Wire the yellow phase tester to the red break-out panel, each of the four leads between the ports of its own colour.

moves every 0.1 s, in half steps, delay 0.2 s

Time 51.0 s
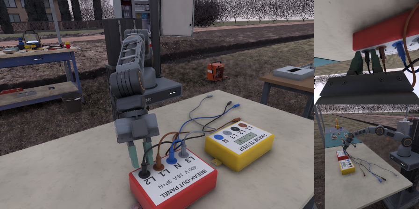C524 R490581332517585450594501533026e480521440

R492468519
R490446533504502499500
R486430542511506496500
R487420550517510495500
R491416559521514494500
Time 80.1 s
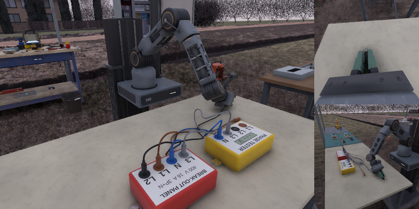C524 R584595455560553559570500429010e520502466

R495448493474480499500
R494444489470478498500
R493442484470478498500
R492442476471478501500
R489448470471478501500
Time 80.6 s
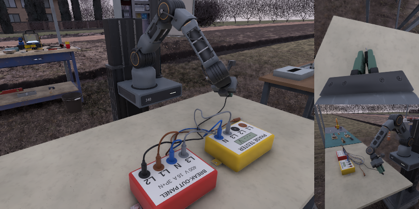C524 R583582452551567554581484444010e516493472

R487454463472480499500
R486460457470480498500
R485468450470478498500
R484476444471478501500
R481484439471480501500
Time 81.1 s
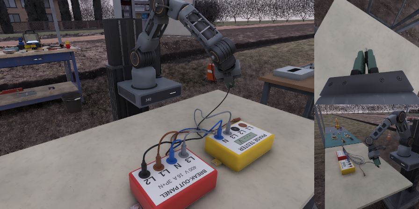C524 R580568442541581543590471469010e511487477

R481490439470480498500
R481496439470478498500
R481502438469478500500
R481504436470480498500
R481504436472480499500
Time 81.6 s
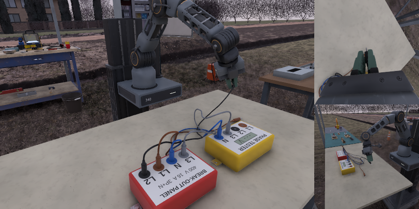C524 R574565426534590526594466497010e509487475

R479504435471478501500
R479504435469478500500
R481502436470480498500
R481504436470480498500
R481504436470478498500
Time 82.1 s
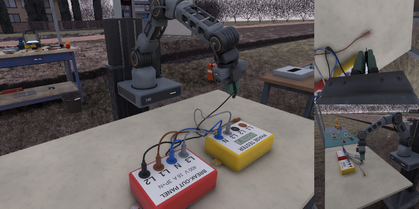C524 R568566408531595506591469526010e508490471

R479504435470478498500
R480502433470480498500
R482504434470480498500
R485512440470480498500
R485520448469478500500
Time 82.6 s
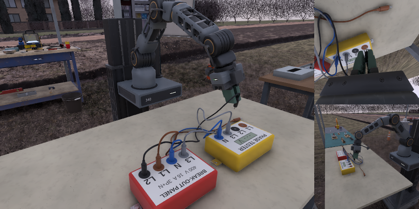C524 R563568390533594486583479552010e507492467

R488528463471478501500
R494530477472480499500
R496526489476484498500
R499518496484488499500
R500508498492494501500
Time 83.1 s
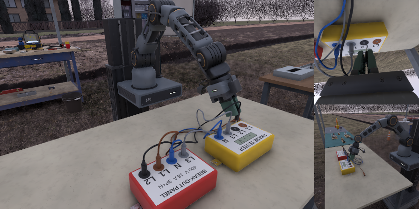C524 R560574379537587468570496571010e506495463

R500502500
hold
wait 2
R500506500
R500512500
R500514500
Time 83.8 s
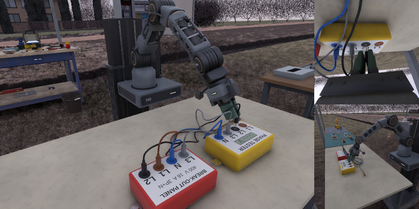C524 R560576379539585465567500574010e505494463

R500512500
R498514500
R498516500
R500522502
R500530502504500503500
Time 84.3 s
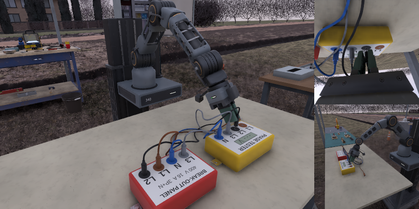C524 R560579379539585465568500574010e506496462

R500530502
R500534502505500505500
R500528502
hold
hold
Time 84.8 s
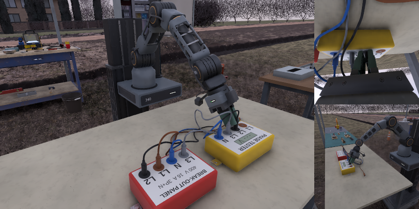C524 R559582378539585464568500574010e506497461

R500514502504500503500
R500502502502500500500
R500498502
hold
hold
R500498500502498500516
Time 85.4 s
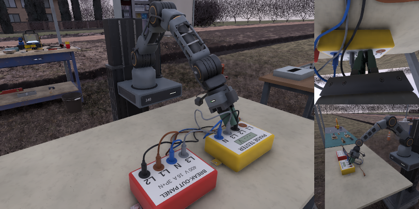C524 R560582378539585464568500573010e506496462

hold
hold
hold
hold
hold
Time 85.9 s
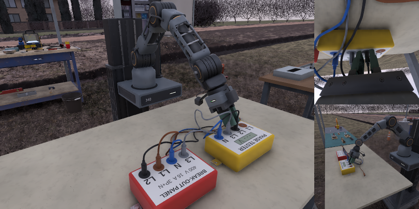C524 R560582378539585465567500574017e506497462

R497496504
R495488505
R490480508504504499500
R488474512511510498500
R487468516517516497500
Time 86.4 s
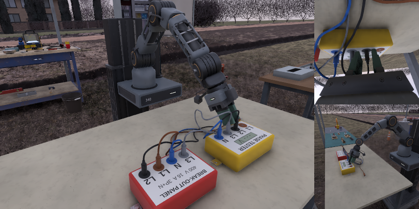C524 R559580379539585465568499574026e506496462

R487466518525520497500
R488466520529522497500
R490464523529524497500
R493466525529524497500
R497468528529524497500
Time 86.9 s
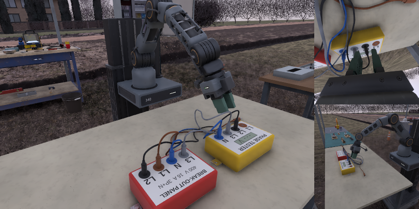C524 R555571384537590477579483559026e503491465

R502472531527524495500
R508478536527524495500
R513486537529524497500
R520492536529524497500
R524498535529522495500
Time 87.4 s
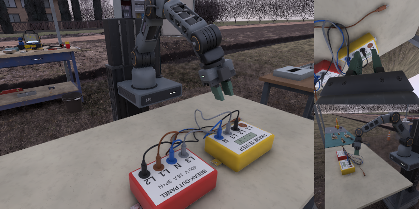C524 R556563393537593493589467532026e502489468

R526502533529522495500
R527506529529524495500
R529508530529524495500
R527510527527524497500
R528512525527524497500
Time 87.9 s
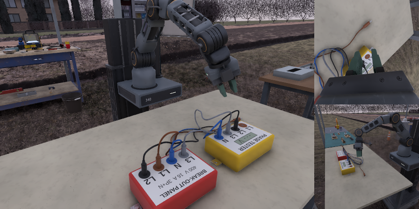C524 R563563402541591510591459500026e504490468

R528514525529522495500
R526516525529522495500
R524518523527524495500
R525520521527524495500
R523524518529524497500
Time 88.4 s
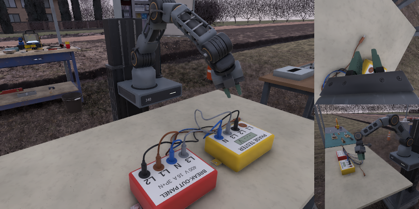C524 R571567409548584524586460468026e507493466

R519526516529524497500
R517528515527524495500
R514530513527524495500
R513534508529522495500
R511534504527522495500
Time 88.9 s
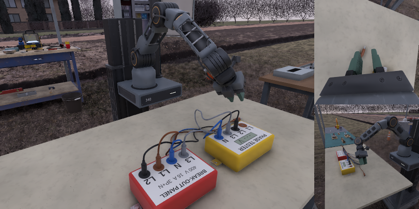C524 R576574414558574533573469440026e509497463

R508536503527524495500
R506536501529524497500
R504534499529524497500
R503530496527524495500
R500524498525522497500
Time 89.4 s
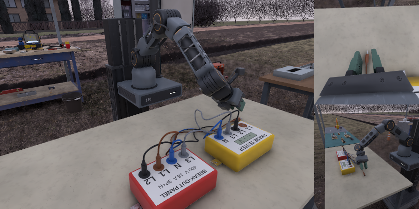C524 R579584415569562537556486418026e511503458

R501516496519516497500
R500508498511510498500
R498502500504504499500
R498500500
hold
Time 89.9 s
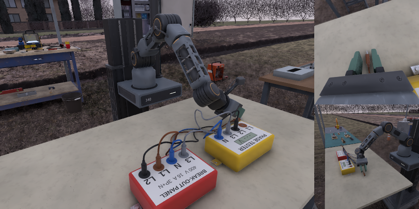C524 R579589414577553536543500409026e510508454

hold
hold
R500518502500502500494
R501534504
R502532502
R500520500
